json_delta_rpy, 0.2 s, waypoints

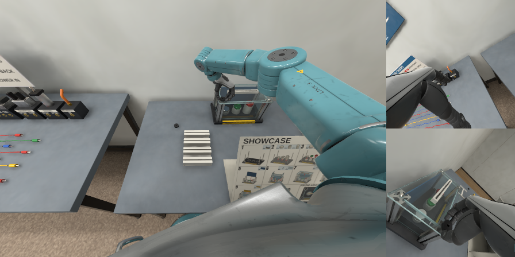R 578 -351 965, 0 0 -100, -38 -93 0, 23, tips 14 27 124, 25 65 125, 6 65 125. L 423 378 1212, 0 0 -100, -100 0 0, 96, tips 15 12 123, 21 -106 124, 4 -106 125. Base. Head -20 52. Camera 127 -25 1391, 58 -21 -79, -34 -94 0

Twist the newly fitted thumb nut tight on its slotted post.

{"right": {"position": {"x": 0.0, "y": -0.9, "z": 0.0}, "rotation": {"roll": 0.0, "pitch": 0.0, "yaw": 21.2}, "grip": 0.27, "thumb": {"thumb_x": 0.1, "thumb_y": -2.0, "thumb_z": 0.0}, "index": {"index_x": 0.0, "index_y": 2.4, "index_z": 0.0}, "middle": {"middle_x": 0.1, "middle_y": 1.7, "middle_z": -0.1}}, "left": {"position": {"x": 0.2, "y": -0.5, "z": 0.2}}, "base": {"forward": 0.1, "left": 0.0, "turn_left": 0.0}}
